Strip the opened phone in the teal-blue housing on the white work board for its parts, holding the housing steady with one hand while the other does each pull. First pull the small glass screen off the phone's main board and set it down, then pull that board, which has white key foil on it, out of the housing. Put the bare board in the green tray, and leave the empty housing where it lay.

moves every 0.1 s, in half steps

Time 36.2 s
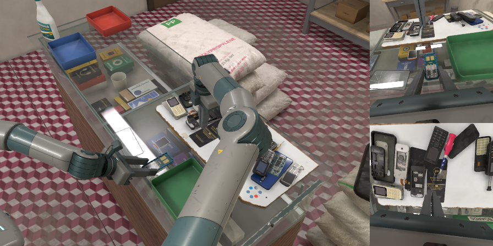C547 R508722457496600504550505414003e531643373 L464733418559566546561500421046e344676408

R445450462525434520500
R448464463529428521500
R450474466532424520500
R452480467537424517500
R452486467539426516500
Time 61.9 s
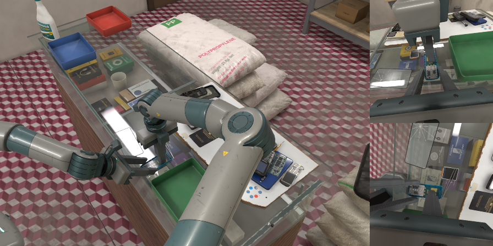C547 R473734426501600500579499561000e532642372 L463733419558566547563500423046e343677408

R499490498501500502510 L499504498
R503474505501506502507 L493504494
R512460514501514502519 L486504492
R524456526501526502500 L480504490
R529466534500532500528 L481504488
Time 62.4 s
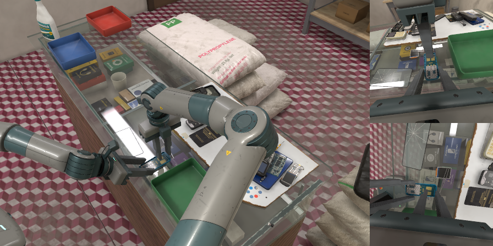C547 R475729428500600500583500556025e534640370 L462733419559566546561500421046e341677408

R531480536500528500500e490496505 L486508490
R526492533500518500500 L493510494
R516498522500510500500 L495510496
hold
hold
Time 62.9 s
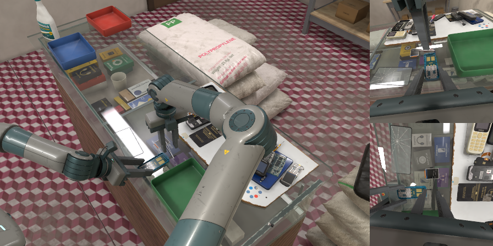C547 R480727434500600500590500544032e533639370 L461733418559566546561500421046e339677408

hold
hold
R499520502502498501482
R500540506
R500550506
R501542504
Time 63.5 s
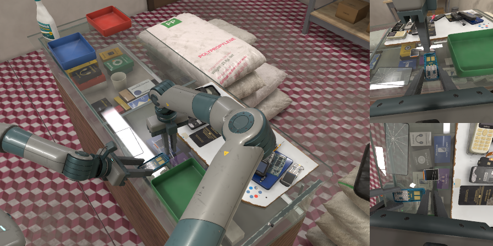C547 R480734435500600500590500544014e533642372 L461733418560566546561500421046e339677408

R499526502
hold
hold
hold
R499504498501500498486
hold
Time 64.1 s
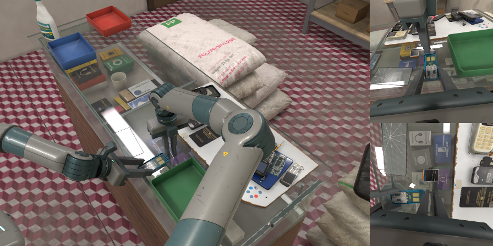C547 R480735435500600500590500544010e533644372 L461733418560566546561500421046e339677408

hold
R500504500500500500500
hold
hold
hold
